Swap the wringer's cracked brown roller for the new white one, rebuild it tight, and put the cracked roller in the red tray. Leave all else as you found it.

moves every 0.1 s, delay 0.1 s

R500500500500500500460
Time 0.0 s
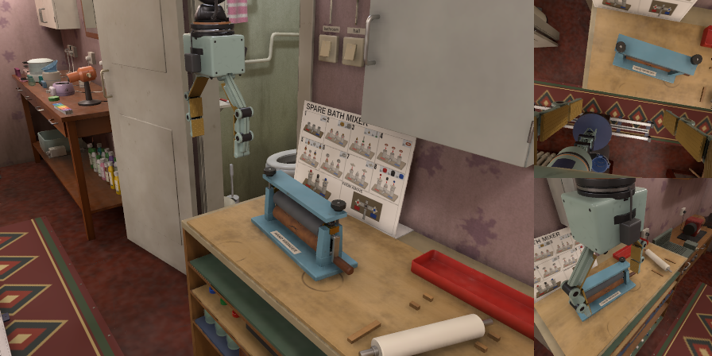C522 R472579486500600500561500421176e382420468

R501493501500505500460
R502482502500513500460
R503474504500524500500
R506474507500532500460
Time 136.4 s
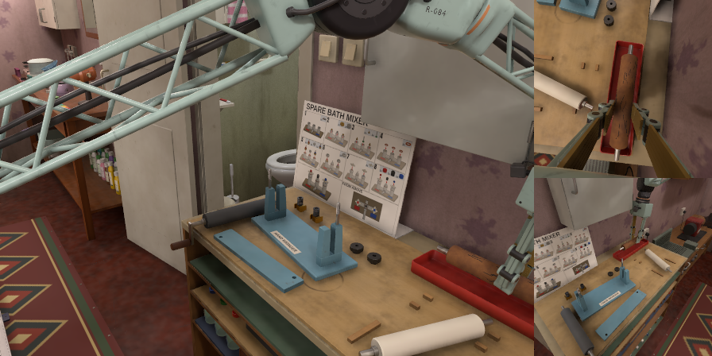C522 R620626429489598516581500559041e523497390

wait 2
R499502500
R498508500
R498516499
R499520499
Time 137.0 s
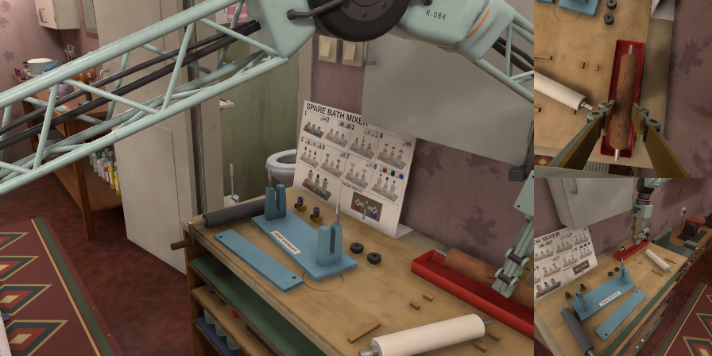C522 R619630429488598516581500559041e524499391

R500517500
R500510500
R500503500
hold
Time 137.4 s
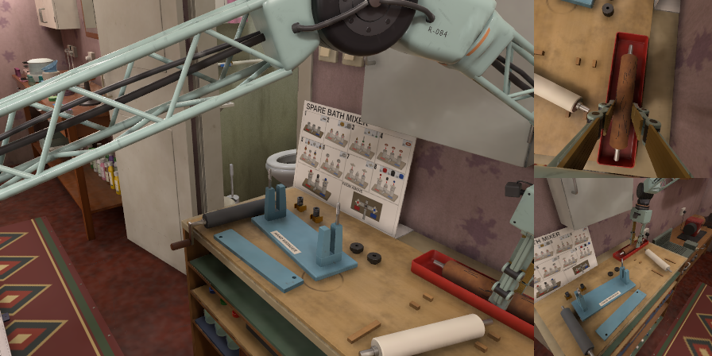C522 R619636429489598516581500559041e525502391

hold
hold
R500500500500500500510
R500500500500500500505
hold
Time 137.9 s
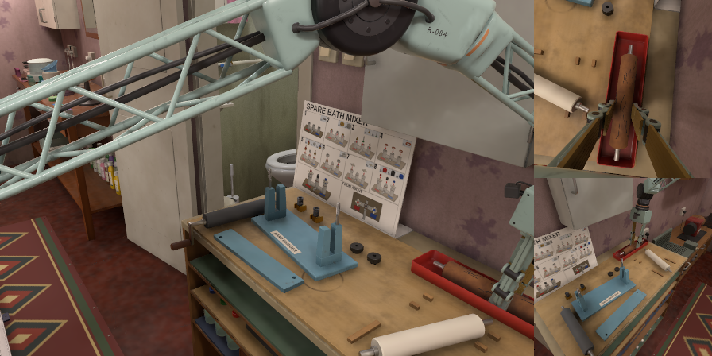C522 R619636429489598516581500559048e525502391

hold
R500494500
R500483499
R500469499500502500500
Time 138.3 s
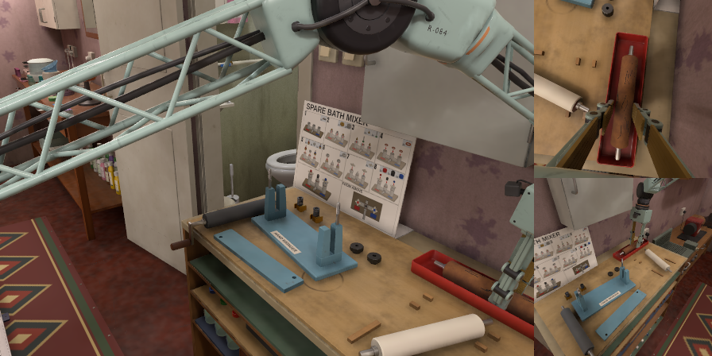C522 R619633429489598516581500559046e525500391

R499459497499507500500
R499459495499511500500
R499466493499515500500
R499476491499516500500
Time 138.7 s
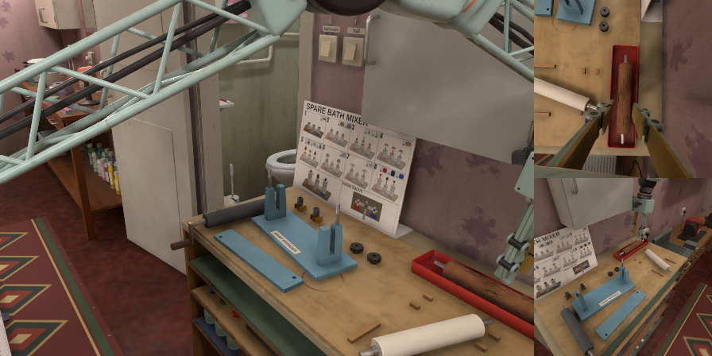C522 R619617427492598516589499546046e519488389

R498479489498517500500
R497482486498517500500
R497484484498517500500
R495486483498517500500
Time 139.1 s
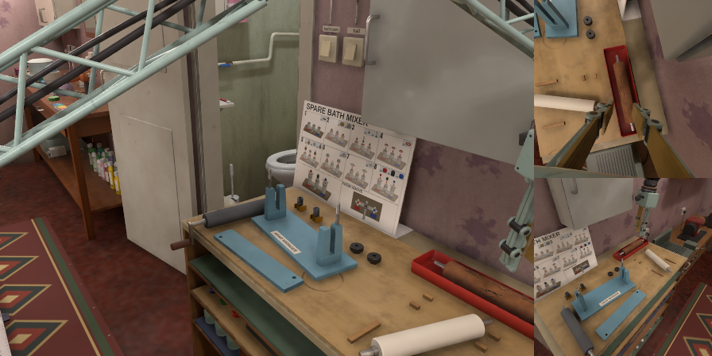C522 R618609421497599515598500522046e514479385

R493488482498517500500
R490491482498516500500
R488494482498516501500
R486496484497517501500
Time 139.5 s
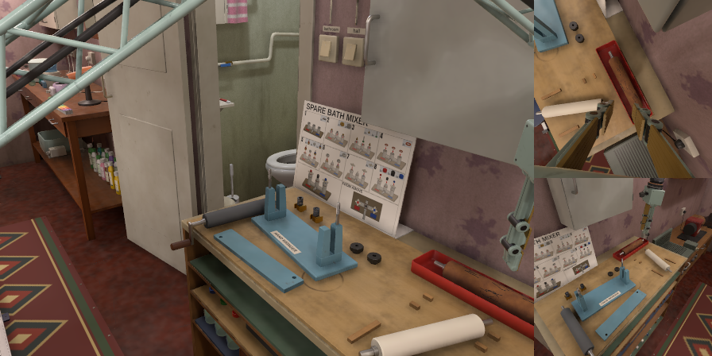C522 R615605415501599514600499500046e510472382

R483499486497517501500
R481501489497516501500
R480503491498516501500
R479505494498517501500
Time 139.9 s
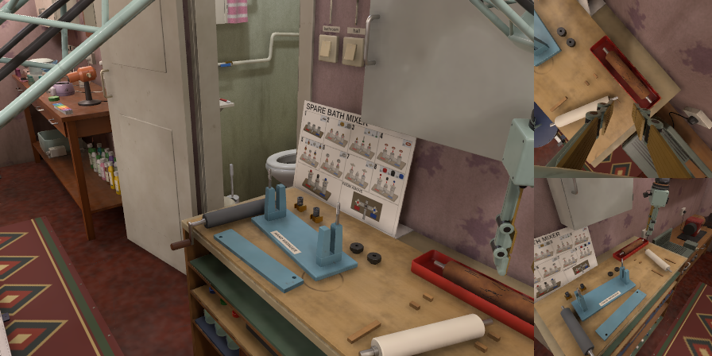C522 R607605409504599511596499472046e503461380

R478506495498517502500
R479506497498517502500
R479508498497516502500
R479508500498516502500
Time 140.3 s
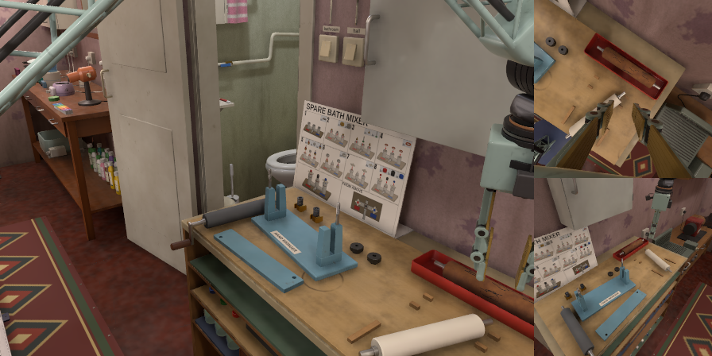C522 R597608407505600507586500449046e499456381

R479509501498517502500
R479509500498517502500
R479510500498517502500
R480510499498516502500
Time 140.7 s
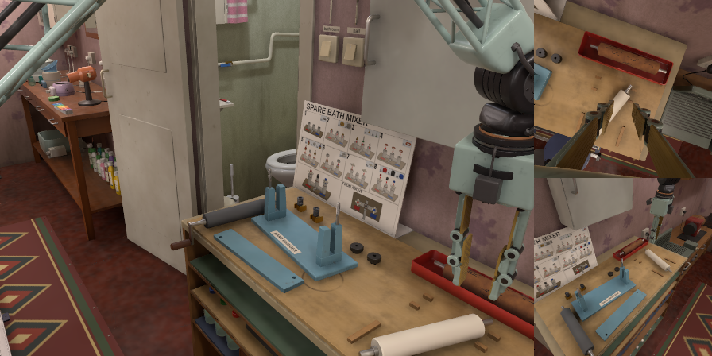C522 R589612407504600504572500431046e496454383

R480510499499516502500
R480511500499517502500
R480511499499517503500
R480513497499516503500
